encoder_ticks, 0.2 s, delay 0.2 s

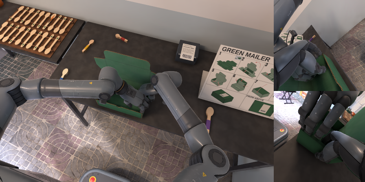R joints 57 46 -60 82 100 -67 -57, 600 -107 812, -5 -7 -100, -9 99 -7, 5, tips 17 36 123, 24 57 123, 6 57 125, -13 56 120. L joints 59 40 -65 106 81 -50 -25, 526 -76 872, 6 -8 -99, 4 100 -8, 42, tips 17 -18 124, 26 -77 125, 6 -76 125, -15 -75 121. Torso joints 628. Base. Camera 209 -184 1659, 45 15 -88, 32 -95 0
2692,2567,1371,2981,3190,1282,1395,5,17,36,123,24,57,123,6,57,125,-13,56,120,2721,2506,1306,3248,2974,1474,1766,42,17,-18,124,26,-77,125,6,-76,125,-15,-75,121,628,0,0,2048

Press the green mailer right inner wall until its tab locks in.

2690,2566,1369,2975,3190,1282,1390,0,19,47,120,23,49,120,6,56,124,-13,54,119,2729,2506,1305,3246,2976,1459,1771,39,17,-18,124,25,-72,124,6,-77,126,-15,-75,121,627,0,0,2048
